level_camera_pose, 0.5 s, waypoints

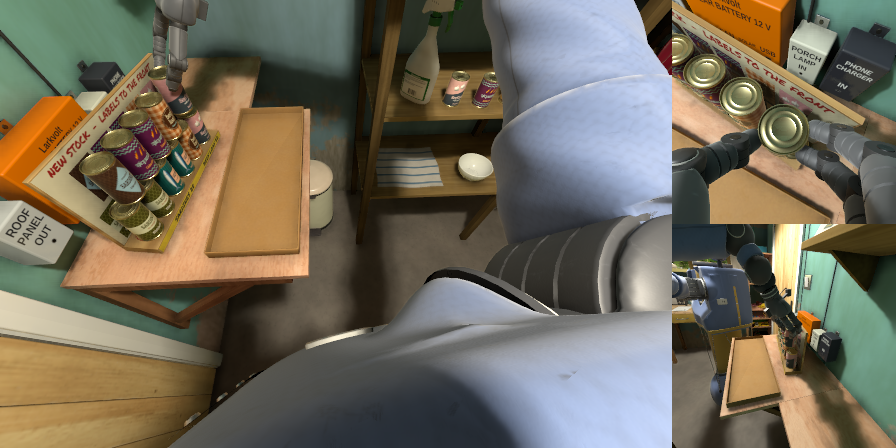R -358 290 573, -48 85 -23, -45 -1 89, 40, tips 0 -34 176, 15 33 178, -15 24 178. Base. Camera 500, 0 84 54, 100 0 0
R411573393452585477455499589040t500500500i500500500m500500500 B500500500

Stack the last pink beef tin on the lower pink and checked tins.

R409575392451584477455499589026t500519494i500485496m500487495
